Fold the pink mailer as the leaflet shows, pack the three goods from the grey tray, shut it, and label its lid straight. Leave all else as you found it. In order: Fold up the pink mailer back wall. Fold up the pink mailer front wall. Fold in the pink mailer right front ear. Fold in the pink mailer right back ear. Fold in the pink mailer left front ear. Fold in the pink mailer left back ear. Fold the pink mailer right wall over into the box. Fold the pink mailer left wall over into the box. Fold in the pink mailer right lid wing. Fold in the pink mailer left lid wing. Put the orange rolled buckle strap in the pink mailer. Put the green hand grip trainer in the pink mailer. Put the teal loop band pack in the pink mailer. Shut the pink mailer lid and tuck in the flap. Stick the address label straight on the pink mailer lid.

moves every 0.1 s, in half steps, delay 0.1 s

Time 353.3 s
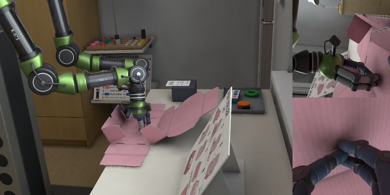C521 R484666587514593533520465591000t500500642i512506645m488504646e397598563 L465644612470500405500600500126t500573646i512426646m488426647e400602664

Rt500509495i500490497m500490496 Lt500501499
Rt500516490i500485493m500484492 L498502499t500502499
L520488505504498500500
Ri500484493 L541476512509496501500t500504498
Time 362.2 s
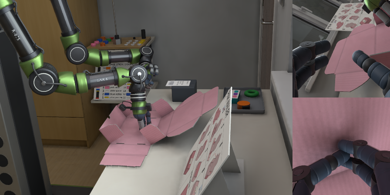C521 R484666587514593533520465591000t500502640i512504645m488503645e397598563 L495630637522490403468593483028t500523645i512478647m488477647e408601668

R497504498t500510495i500489495m500489495 L498500499499496509500
R497510498t500504498i500494497m500494497 L500500496499488522500
R497516498t500498501i500499500m500499500 L501500494497482533500
R497520498t500494503i500502502m500502501 L501500491497480537500
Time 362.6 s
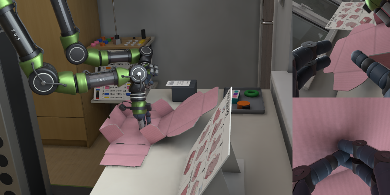C521 R484666587514593533520465591000t500502641i512504645m488503645e397598563 L495630637525491404464591482026t500522646i512479647m488479646e407601668

R497522498t500495502i500502502m500502501 L502502492499478538500
Rm500502501 L502502492498478540500
Rt500496501i500502502m500502501 L503504490498478540500
Rt500504498i500495499m500495498 L507504488496480539500
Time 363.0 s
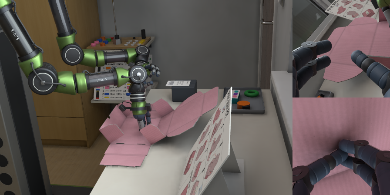C521 R484666586514593534520464591000t500499642i512506644m488504645e397598563 L496630635539498408446580475026t500522646i512479647m488479646e403602667

Rt500512493i500488496m500488495 L511506481496484539500
Rt500515491i500486494m500486493 L515512474493490540500
Ri500486494m500486493 L517516466492494542500
Rt500513493 L519518463491496543500
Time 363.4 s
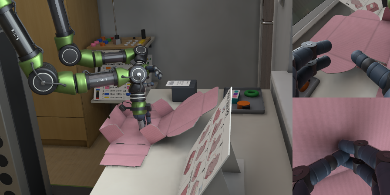C521 R484666587514593534520464591000t500502640i512505644m488503645e397598563 L497631633548506413431564467026t500522646i512479647m488479646e401602666

L521520459491498543500
Rm500486494 L523520460489498542500
Ri500486495 L523520460489498542500
Rt500506497i500491498m500491497 L522520462489498542500
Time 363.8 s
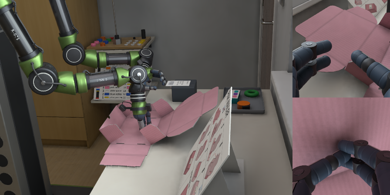C521 R484666587514593534520464591000t500503640i512504643m488503644e397598563 L501635626547514413417542462026t500522646i512479647m488479646e407601666

Rt500501500i500496500m500496499 L522520462489500542500
Rt500494503i500501502m500501501 L522520462488500544500
Rt500494503i500502502m500502501 L522522457490502541500
Rt500494502 L519528451491506536500
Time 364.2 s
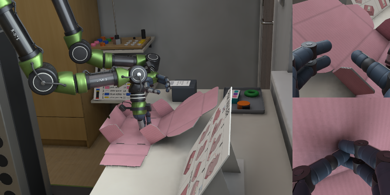C521 R484666587514593534520464591000t500502641i512505644m488504645e397598563 L505639619543520412410516460026t500522646i512479647m488479646e415600666

L514534448494508527500
L508536449497508517500
Rt500495502i500502502m500502501 L503528463
Rm500502502
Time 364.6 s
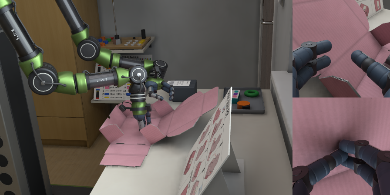C521 R484666587514593534520464591000t500500641i512506644m488504645e397598563 L508645609535524409407496464026t500522646i512479647m488479646e427596665

L500504493500500500500
Rt500495502
Rm500503502
Rt500495502
Rt500495502 L497504501501502503500
L492512502500502507500
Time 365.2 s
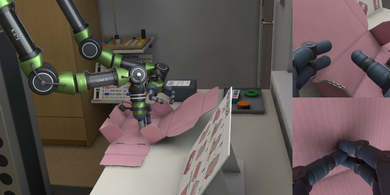C521 R484666587514593534520464591000t500499641i512506644m488504645e397598563 L507646608534524409407496464026t500522646i512479647m488479646e427596664

Rt500495502 L489514503502502508500
Rt500495502i500503503 L489512503500500507500
Rt500495502 L484504504499500497500
Rt500504498i500496500m500496499 L472500505496500486500
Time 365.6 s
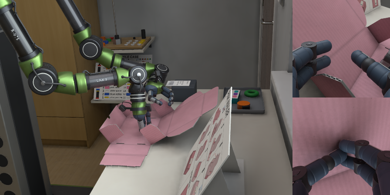C521 R484666587514593534520464591000t500498641i512506644m488504645e397598563 L506648608532526409407493465026t500522646i512479647m488479646e428596664

Rt500512493i500489496m500489495 L464496507496500479500
Rt500515492i500486495m500486494 L459494507497500482500
L458496508496500486500
Rt500512494m500487494 L459498507499500490500
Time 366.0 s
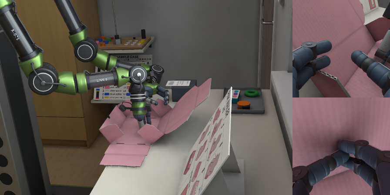C521 R484666587514593534520464591000t500502639i512505643m488503644e397598563 L500647610535520408406501465026t500522646i512479647m488478646e420599665

Rt500512494m500487494 L461502508499500495500m500501501
Ri500486495m500486494 L461504508
L462506506500500504500
Rt500509495i500489496m500489495 L462508506501500510500
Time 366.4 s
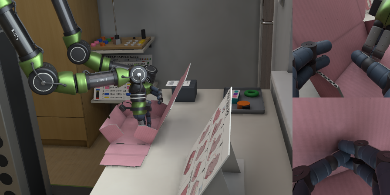C521 R484666587514593534520464591000t500503640i512505643m488503644e397598563 L493647611536518408407505465026t500522646i512479647m488477647e410601665

Rt500503499i500493499m500493498 L465512505503500515500m500502499
Rt500497501i500498501m500499500 L466514506503500518500m500502499
R489494498t500493503i500502503m500502502 L475514504503500515500m500502499
R480454502 L486510501
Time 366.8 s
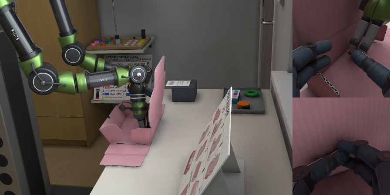C521 R484666587514593534520464591000t500501641i512505644m488504645e397598563 L486648613534522409407498464025t500522646i512479647m488480647e405602665

R464428510504504498500
R453422517510508490500
R438444520520514486500m500502500 Lm500499500
R430464525526518483500 Lm500498501
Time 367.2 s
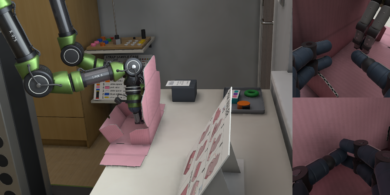C521 R478656589518591536522461589000t500499642i512506646m488504646e387601561 L486649613534523409407497464025t500522646i512479647m488480646e404602665

R427478527529520482500
R427484530530522480500
R427486530530522480500
R427488527533520480500t500497501
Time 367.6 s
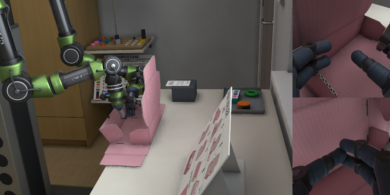C521 R466651594534581547527443578000t500498642i512507646m488506646e367602555 L485649613534523409407497465026t500522646i512479647m488479647e404602665

R427488527533520480500t500498501
R427490530533520480500
R427492530531522479500t500504498i500496498m500496499
R430496529531520479500t500512494i500489495m500489496
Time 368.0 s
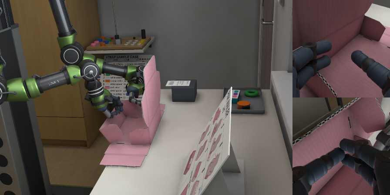C521 R455649599548568556528428564000t500496643i512507646m488507646e352600550 L485649613534523409407497465026t500522646i512479647m488479647e404602665

R433502528530520480500t500518489i500484492m500484492
R437510529530520480500t500511494i500490495m500490495
R447532532525516484500t500504498i500496498m500496498
R464562535518510489500t500497502i500502501m500502501 Lm500500499
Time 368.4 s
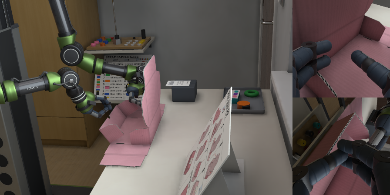C521 R444649604563550559525415546000t500500641i512504645m488503645e338594539 L485649613534523409407497465026t500522646i512479647m488479647e404602665

R488578532510504494500t500496502i500502501m500503501
R512578523505500499500m500502501
R529550510
R539514500
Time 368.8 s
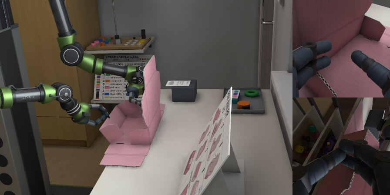C521 R440660609568542560523410537000t500497643i512506646m488506646e340594534 L485649613534523409407497465026t500522646i512479647m488479646e404602665

R543486493
R544472491m500499500 Lm500499501
R542470492
R535474492t500500501
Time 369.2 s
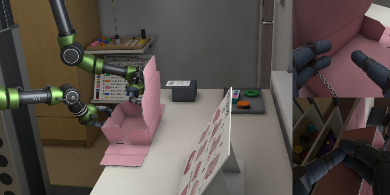C521 R448661609568542560523410537000t500496643i512506646m488506647e342596540 L485649613534523409407497465026t500522646i512479647m488479646e404602665

R524484495 L497508501499500497500
Ri500499500 L496510500497500489500
L495512501495500481500
L495514501494500478500
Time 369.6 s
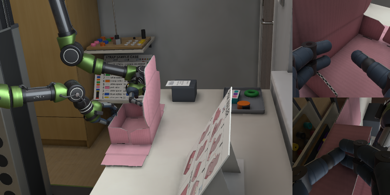C521 R452657608568542560523410537000t500496644i512506646m488505646e344597543 L485649613535522409406500465026t500522646i512479647m488479647e404602665

L496514500494500478500
Rt500501500 L497516498494500478500
R494500499 L495516493494500483500m500501500
R482500494m500500499 L495516488497500489500
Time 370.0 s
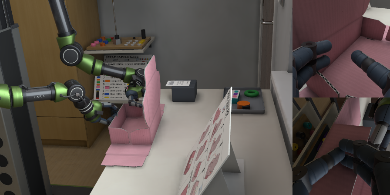C521 R452657608568542560523410537000t500496644i512506646m488505646e344597543 L485650613537513408407513464026t500522646i512479647m488478647e404602665

R470484476m500499499 L494516483499500495500
R466456450 L491516479499500495500
R473438427m500498500 L491516483t500502500
R486434416503500499500t500501500
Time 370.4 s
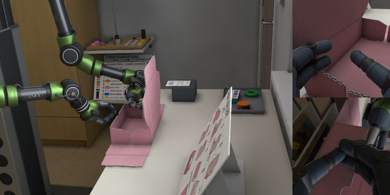C521 R448654604568542560523410537000t500497644i512506646m488506646e339595542 L485650610538510408408518464024t500521646i512479647m488479647e404602665

R506444409504500498500 Lt500502500
R528456403507500495500 Lt500502500
R542464399508500493500
R548468396510502494500m500498499 Lt500502500m500503500
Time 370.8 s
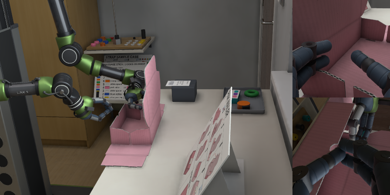C521 R448644588568540561522409535000t500497644i512506646m488506647e329593553 L484650609538511408408518464026t500522645i512479647m488477647e403602664

R549470395510502494500
R549468395511500493500
R548468396509500492500 Lm500503499
R548468396509500492500t500501500 Lm500504499
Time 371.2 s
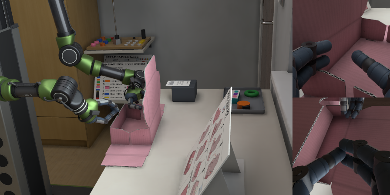C521 R456638569570533564518406529000t500497644i512506646m488505647e340596567 L484650609538511408408518464027t500523645i512479647m488477647e403602664

R557470408508502493500
R573472426
R578476453504502498500 Lm500504499
R572480472t500502499
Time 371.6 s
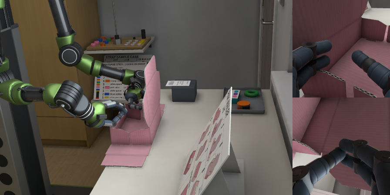C521 R468632552571526565514404524000t500497644i512506647m488505647e359601563 L484650609538511408408518464027t500523645i512479647m488478647e403602664

R563486483
R558492487 Lm500504499
R554498490
R549500491t500501500 Lt500501500
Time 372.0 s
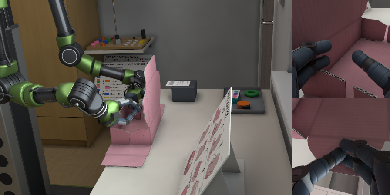C521 R479629548572525565513404523000t500497644i512506647m488506647e366602559 L484650609538511408408518464027t500523645i512479647m488478647e403602664

R526500494 Lt500499500
R495500501 Lt500499500m500504499
R476500505m500498499
hold
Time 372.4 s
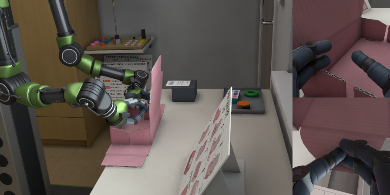C521 R484629547572525565513404523000t500497644i512506647m488505647e371602556 L484650609538511408408518464026t500522645i512479647m488478647e403602664

Lt500501500
hold
hold
hold
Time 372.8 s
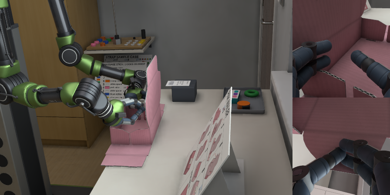C521 R481629548572525565513404523000t500497644i512506647m488505647e369602557 L484650609538511408408518464026t500522645i512479647m488479647e403602664

Lt500501500
hold
R502502501
hold
Lt500502500
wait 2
R465500508
R436500514
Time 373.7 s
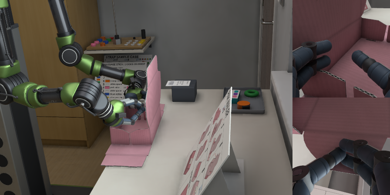C521 R481630548572525565513404523000t500497644i512506647m488505647e369602557 L484650609538511408408518464027t500523645i512479647m488479647e403602664

R438500515 Lm500504499
Lt500500501
hold
L495516497
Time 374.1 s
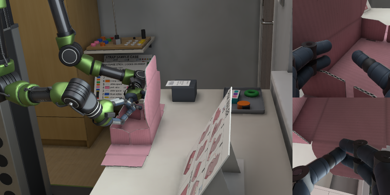C521 R472629550572526565513404523000t500497644i512506647m488505647e361601562 L484650609538511408408518464026t500523646i512479647m488479647e403602664

hold
R494502499500498500500
R462514490500492500500t500487503i500512502m500511502 Lt500500499
R427530479502486501500t500467505i500536503m500536504
